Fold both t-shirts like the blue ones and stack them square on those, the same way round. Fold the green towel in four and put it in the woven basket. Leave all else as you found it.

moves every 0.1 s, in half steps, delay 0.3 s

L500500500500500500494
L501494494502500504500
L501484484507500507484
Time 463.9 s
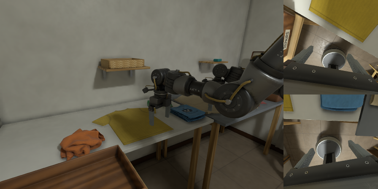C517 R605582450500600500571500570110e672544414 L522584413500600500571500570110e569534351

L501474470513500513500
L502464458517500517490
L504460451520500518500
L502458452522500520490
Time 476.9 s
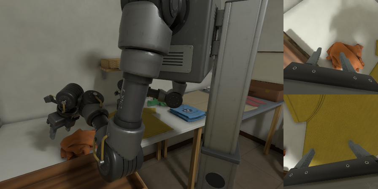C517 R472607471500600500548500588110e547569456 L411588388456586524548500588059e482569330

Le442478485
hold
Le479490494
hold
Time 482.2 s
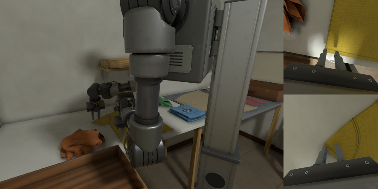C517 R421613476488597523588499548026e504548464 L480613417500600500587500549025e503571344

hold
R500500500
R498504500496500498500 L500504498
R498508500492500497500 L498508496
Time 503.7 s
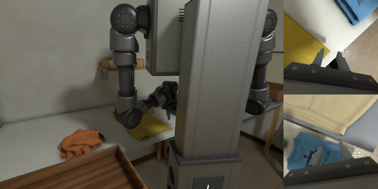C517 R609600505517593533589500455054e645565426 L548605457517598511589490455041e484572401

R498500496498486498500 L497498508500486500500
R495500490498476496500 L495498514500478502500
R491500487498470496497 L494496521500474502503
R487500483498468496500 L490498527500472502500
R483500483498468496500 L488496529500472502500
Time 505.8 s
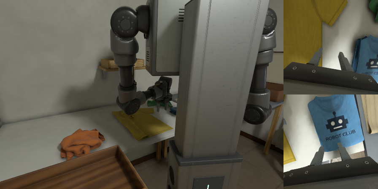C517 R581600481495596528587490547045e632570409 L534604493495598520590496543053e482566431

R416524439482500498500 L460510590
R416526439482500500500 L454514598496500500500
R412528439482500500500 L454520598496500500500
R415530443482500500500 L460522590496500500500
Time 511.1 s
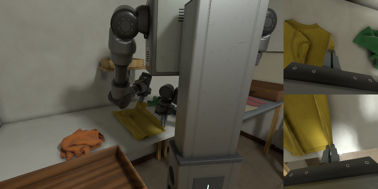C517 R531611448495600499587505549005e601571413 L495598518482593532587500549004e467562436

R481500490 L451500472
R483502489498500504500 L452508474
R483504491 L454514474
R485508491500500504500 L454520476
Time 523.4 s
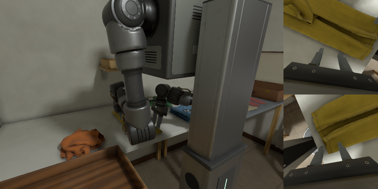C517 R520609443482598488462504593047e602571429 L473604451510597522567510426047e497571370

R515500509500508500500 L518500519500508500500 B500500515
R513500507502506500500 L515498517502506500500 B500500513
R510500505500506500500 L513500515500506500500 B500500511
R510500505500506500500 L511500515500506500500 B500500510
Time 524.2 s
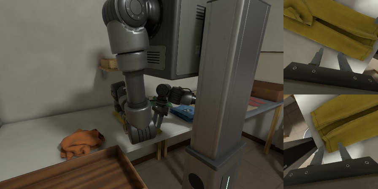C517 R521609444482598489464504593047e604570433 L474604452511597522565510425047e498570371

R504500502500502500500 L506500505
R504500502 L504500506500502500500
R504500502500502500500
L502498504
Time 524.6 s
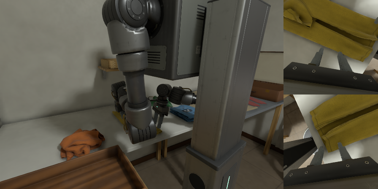C517 R521609444482598489465504594047e605570433 L475604453511597522564510424047e498570371

hold
hold
hold
R500500500500498500500 L512500481498502500500
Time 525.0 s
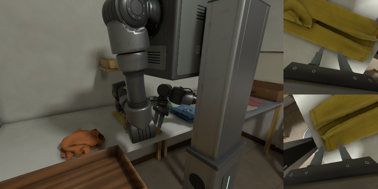C517 R522609444481598489466504594047e605570433 L476604454511597522564510424047e498570372

R498500502502494500503 L529500459498506500503
R498502502504490498500 L543504438496508498500
R498504502504488498500 L548506428494510499500
R498506504504488498500 L548508430492510499500
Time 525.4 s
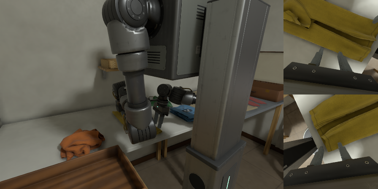C517 R522609445482598489464503593047e605570433 L478604450511597521562510422047e499571368

R496508502504488500500 L543512438494510499500
R498510502504488500500 L540516448494512499500
R498512502504490500500 L536518457494512499500
R500516502502494498500 L529518469492510499500
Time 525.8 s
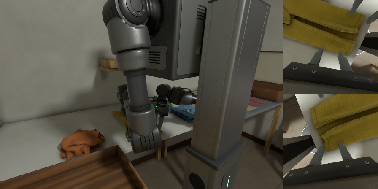C517 R521610445484598491456501590050e604570435 L488605436513598516557506418050e502570355

R500522500 L522524480494510499500
R500526500 L517534489494508499500
R500526500 L514542495496506498500
R502520500 L508540499
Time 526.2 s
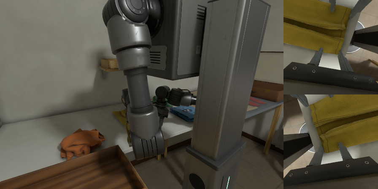C517 R521614445485599492452500588050e603570435 L494610429515598510550502414050e504569349

R500514500 L504532500
R500508500 L500518500
hold
L500504500
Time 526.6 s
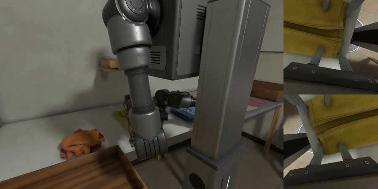C517 R521618445485599491452500588050e603570431 L496617429516598508548499412050e505569349

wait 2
R498504502500500500494 L498504502500500500494
R498504504500500500490 L498502504500500500490
R497504506 L497502506
R497504506500500500490 L497504506498500500492
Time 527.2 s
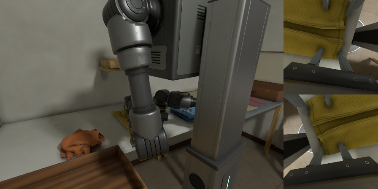C517 R521618445485599491452500588050e603570431 L496618429515598509548500412050e506569349

R497504506500500500493 L497502506
R497504506502500500490 L498502504498500500495
R497504506 L497504506
R497504508500500500493 L497504506500500500494
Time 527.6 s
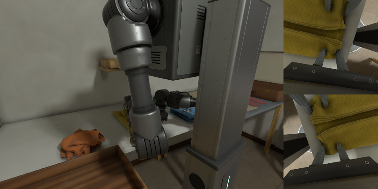C517 R521618446485599491452501588033e602570431 L495618430515598509548500412032e505569350

R497504508 L497502506
R497504506500500500494 L496502504500500498495
R497504506 L497504506
R497506506500500500494 L497504506498500500494
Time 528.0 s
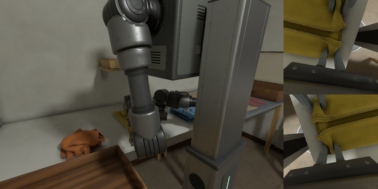C517 R520618447485599491452500588023e601570431 L495618431515598509548501412022e505569351

R499504508 L497504506
R499504506500500500496 L496504504500500500496
R497506506 L496504504
R497504506 L497504506
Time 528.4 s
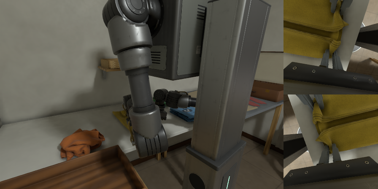C517 R519618448485598491452500588012e600570431 L494618432515598508548500412012e505569353

R497504508 L495504506
R497506508 L495504506
hold
hold
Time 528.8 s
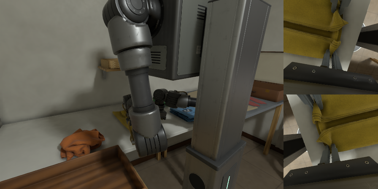C517 R519618449485598491452500588008e600571430 L494618433516598509548500412008e505569354

L498504502
hold
hold
R495480508506500501500 L495480508502500504500
R491456515510500503500 L489456517506500505500
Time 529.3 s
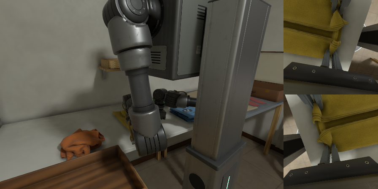C517 R519618450485598491452500588008e599571430 L494618433516598509548500412008e505569354

R488444523510500505500 L486442523509498507500
R486444525510500505500 L486444525511498507500
R482448528510500505500 L482448528511500507500
R481450532510500503500 L481450532509500507500e464504525
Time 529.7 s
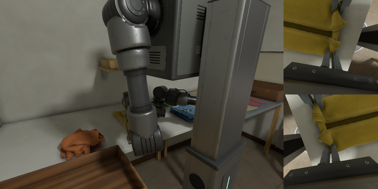C517 R517611453483599497452495588008e601571440 L492611436512598512548505413008e501570355

R479452536510502503500e477496556 L477452538509500507500
R475454540512500505500e475494556 L476456542509500507500
R476460544512500505500e474494548 L474460546511500507500
R474462544510500503500e471494539 L474462548511500507500
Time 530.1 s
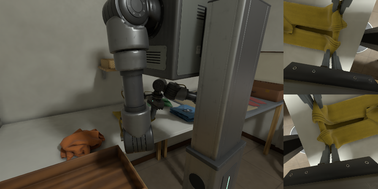C517 R513600459480598505453486587008e597571452 L488600443507598519548514413008e494571359

R472466549510500503500 L472464551511500507500
R468470551510500505500 L468470553509500507500
R468476553510500505500 L467476555509500507500
R469478555512500505500 L467480557511498507500
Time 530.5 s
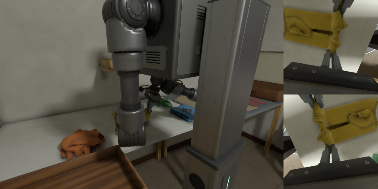C517 R508592468477597512453478585008e591569460 L483592452502597526547522415008e489571368

R469484557512502505500 L467484557511498507500
R467488557512502505500 L465488557511500507500
R467496555512500503500 L465494559511500507500
R467498557512500503500 L465500559511500509500
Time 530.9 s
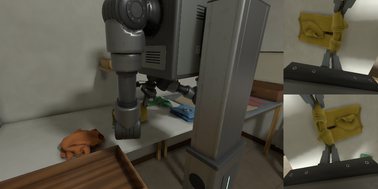C517 R501588479474594520454470584008e586568466 L476588464497595532547530417008e485570377

R469504557510500505500 L467506557511500509500
R469510555510500505500 L467510557511500507500
R468516553510500505500 L469514555508500505500
R470518553510500503500 L468518553506498505500
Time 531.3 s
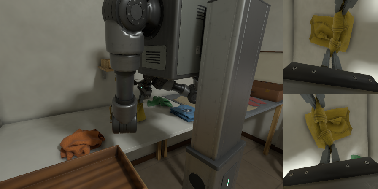C517 R495588491472592528455462581007e581566470 L468588476492592539545538419008e481569384

R472524549 L470524551
R472528547 L472528549504500502500
R474534544 L474532546
R478536542 L474536542
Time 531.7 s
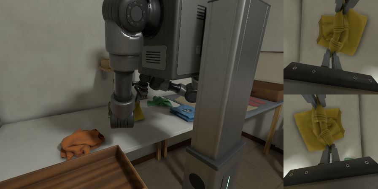C517 R488591502470590533456457579007e578565471 L462592487488590542544543421008e478567391

R479540536 L477540538
R481544534 L481544536
R482546530 L482546530
R486548525 L484548525
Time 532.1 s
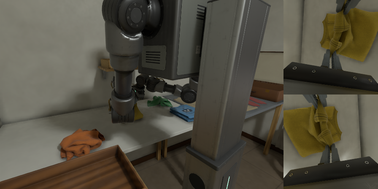C517 R483599510470590533456457579007e572565468 L457599496488589543543544421008e478564397

R488548521 L488548521
R491548517e483498491 L489548517
R495530508 L493530511
R498512502
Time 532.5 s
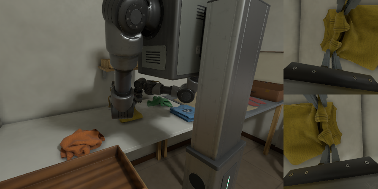C517 R480609516470590533456457579007e568564467 L453609502488589543544544421008e477562402

hold
hold
hold
L500502500
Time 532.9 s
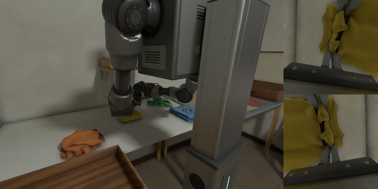C517 R479613517470590533456456579007e566564466 L453613503488589544544544421008e476561403

hold
L500502498
hold
hold
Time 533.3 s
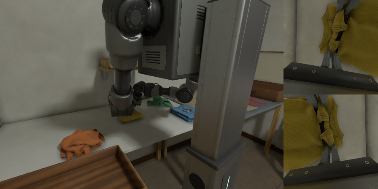C517 R479613517470590533456456579007e566564466 L453613503488589544544544421008e476561403

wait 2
R498498504500500500511 L498498504498500500511
R497496508500500500522 L495496508498500500521
R493494511 L493494513
R493494511500500500514 L493494511500500500529
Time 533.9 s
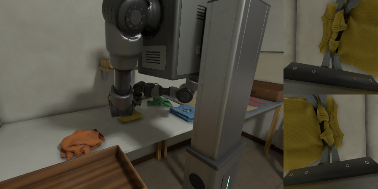C517 R479613517470590533456456579012e566564466 L453613503488589543544544421008e476561404

R493492511 L495494510
R495492510500500500511 L495494508500500500511
R495494510 L495492508
R495494510 L495492510
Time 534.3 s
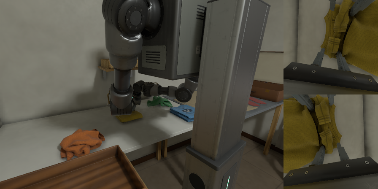C517 R478611519470590533456456579040e564563467 L451612505488590543544543421040e475560406

R491494513502502502500 L493494515502500502500
R489492517506502501500 L491494517504500504500
R490492519508500501500 L490492519506498505500e499496508
R490492519506500501500 L488492519506498505500
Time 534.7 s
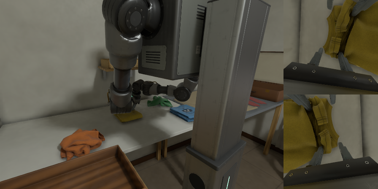C517 R477610522470589533457456579051e563562468 L450610508488589543543544421050e474558408

R490494519506500503500 L490492519504500504500
R492490519506500503500 L489490517504500504500
R499480512 L493482509
R506470501 L496472496502500502500
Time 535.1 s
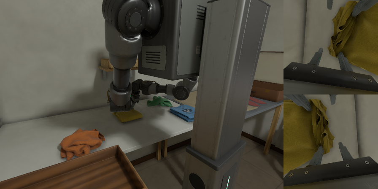C517 R474609526469587538458452577051e562561471 L448609512485587547542548423050e474557410

R519462490 L498460478
R532460479 L501460460
R547466468 L501466444
R551476464 L503476438
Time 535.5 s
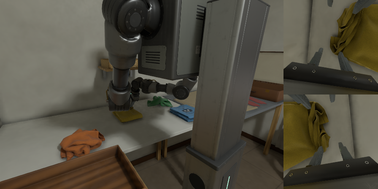C517 R476603526468586539458450576051e563561472 L447604511484586548542550424050e473558409

R536488475 L502488456
hold
hold
R498504500
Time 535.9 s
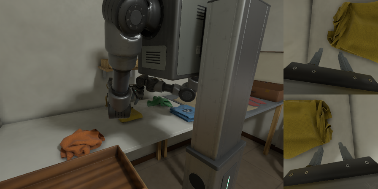C517 R485598520468586539458450576051e573564471 L447598500484586548542550424050e474563399

hold
hold
hold
L502496498
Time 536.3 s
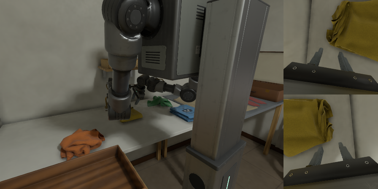C517 R485598520468586539458450576051e573564471 L447598500484586548542550424050e474563399

R500500500
hold
hold
R502498496498508500503 L499498490
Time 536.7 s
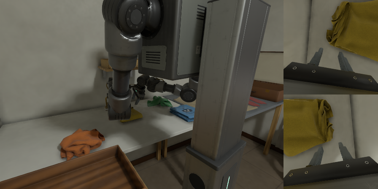C517 R485598520468586539458450576051e573564471 L447598500484586548542550424050e474563399

R501498492494516503506 L496496480
R499498486490524505500 L495494468502500502500
R496500482488528505508 L495492462
R496498480488530505500 L496492458504500502500
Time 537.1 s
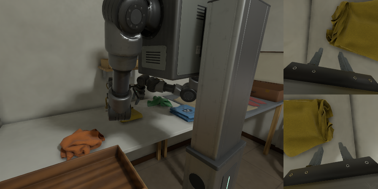C517 R485598519470587539462451579053e573564472 L447597498484586548542550424050e475564397

R496498480488532505505 L496492458
R498500482486532505500 L498492458502500502500
R496500482486530505504 L498492458502500502500
R496500482486530505500 L498494458502500502500
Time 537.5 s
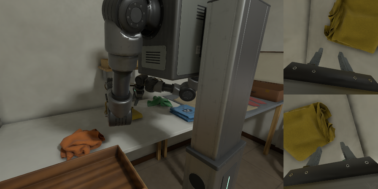C517 R484598515474589538482457588066e571563473 L446596490483585550541552425050e476567390

R494500480488530505505 L500494458504500502500
R494500480488532505500 L503494460
R494500480488532505504 L505494459502500502500
R494498482486532505500 L505494459502500502500
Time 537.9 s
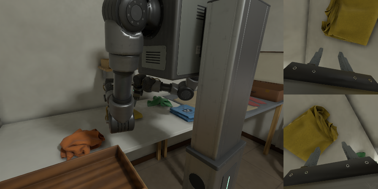C517 R484598512479591535503465594075e567562474 L446594481482584552540554426050e479569382

R494500482486530505503 L505496459502500502500
R492500481489530507500 L505496459504500502500
R492500479491532507504 L507496459504500502503e525504462
R490502481493532507500 L511498461504500502500e522504458
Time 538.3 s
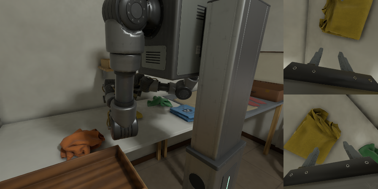C517 R482598508483594531526474593082e563561473 L447593473481582553540556427050e483571374

R488502479493532507503 L511498461504498504506e516502454
R486506477493532507500 L509498461506500503500e516502450
R486506475493532509503 L511496461506500503503e514500449
R486508477493532509500 L511498459506500503500e509498445
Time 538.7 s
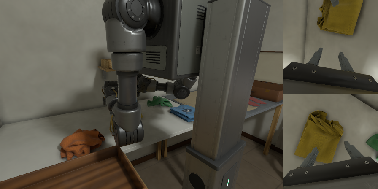C517 R480598504485594529547481586089e560560473 L449592465479580556539559429056e487571365

R486510477493532509503 L513498459506500503503e513496445
R486512479493532507500 L513498461506500503500e511494443
R488514481493532507503 L513498461506500503503e511492443
R489516485493532509500 L515500461506500503500
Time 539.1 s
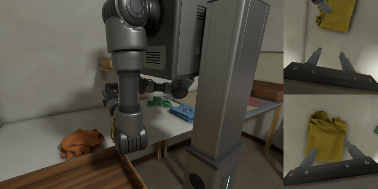C517 R477600499486595527567489574095e556559471 L451592457477577559537563432062e490571354

R493518489493530509500 L513500463506500503500
R497512492494518504500 L510498477
R500504498e504502498 L503498492502500502500
Re512506505
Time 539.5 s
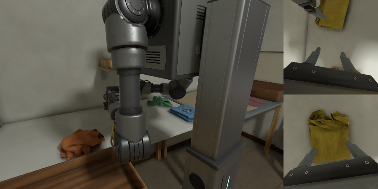C517 R475603496487596525582496557098e552559466 L454592449475574563536567435065e493569343

R500502502500500500503 L500502500500500500503
R500510500498506502500e512506495 L505500490502500500500
R498524498496514504500e507508483 L510500473504500502500
R500524498498514504500e505506484 L512500473504500504500
